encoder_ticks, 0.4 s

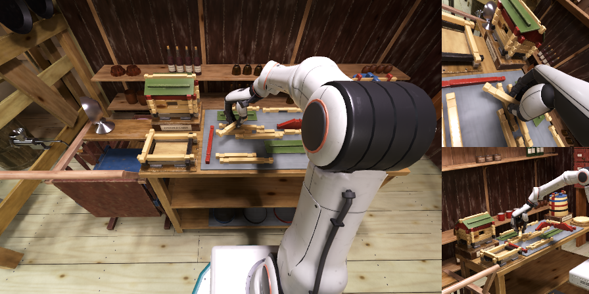R joints 2 13 102 24 48 -79, 659 85 94, 1 -1 -100, 76 65 0, 13, tips 21 49 176, 33 83 178, 9 84 177, -14 60 80, -31 59 73. Torso joints 369. Base. Camera 20 156 634, 67 -1 -74, -1 -100 0
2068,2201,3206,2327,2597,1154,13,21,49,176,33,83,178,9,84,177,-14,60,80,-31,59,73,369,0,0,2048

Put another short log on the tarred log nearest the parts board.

2027,2214,3178,2322,2728,974,0,23,66,171,32,73,175,8,76,174,-15,60,79,-30,59,73,369,0,0,2048
